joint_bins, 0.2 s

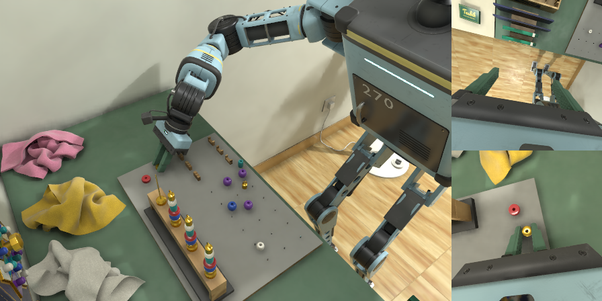R joints 85 55 -68 100 49 -66 -132, 606 -322 28, 52 0 -86, 0 -100 0, 19. L joints 23 128 29 119 134 -89 40, 356 325 352, 0 0 -100, 0 -100 0, 110. Torso joints 400. Base. Camera 821 311 743, -40 -57 -72, -82 57 0

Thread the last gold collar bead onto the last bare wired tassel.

134 129 131 132 133 119 127 27 128 128 128 128 128 128 128 255 128 128 128 128
